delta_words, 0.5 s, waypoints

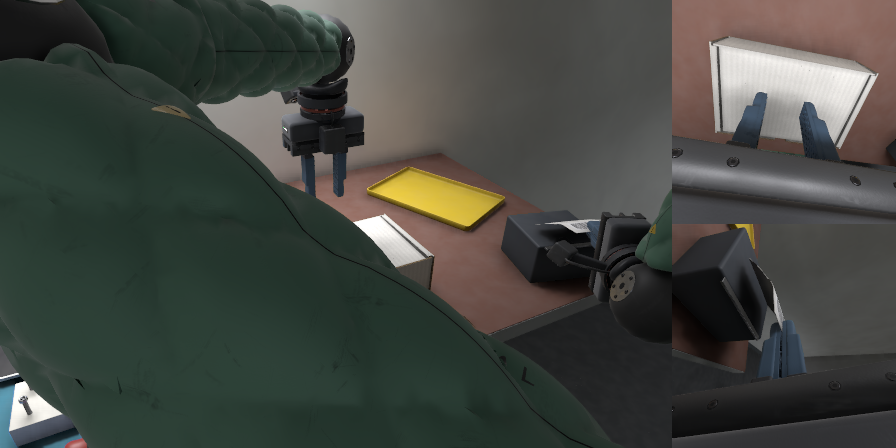R 386 368 610, 18 15 97, -3 -99 15, 0. L -18 328 666, 1 100 0, 92 -1 39, 35. Base. Camera 1317, 0 50 86, 100 0 0

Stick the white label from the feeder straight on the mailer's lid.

R up 3 near 1 tipaway 0 L right 0 B500500500
